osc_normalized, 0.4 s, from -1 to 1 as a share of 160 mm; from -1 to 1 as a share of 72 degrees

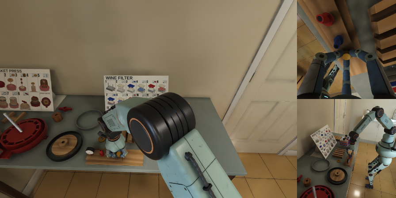R 426 378 887, 0 -1 -100, 58 -81 0, 16, tips 0 -16 146, 14 8 146, -14 8 146. Base. Head 1 40. Camera 56 212 1567, 77 2 -64, 3 -100 0

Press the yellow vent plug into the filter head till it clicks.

[0.020, -0.040, 0.175, 0.000, 0.000, -0.021, 0.98, 0.000, 0.000, 0.000, 0.000, 0.000, 0.000, 0.000, 0.000, 0.000, 0.000, 0.000, 0.000, 0.000, 0.000]
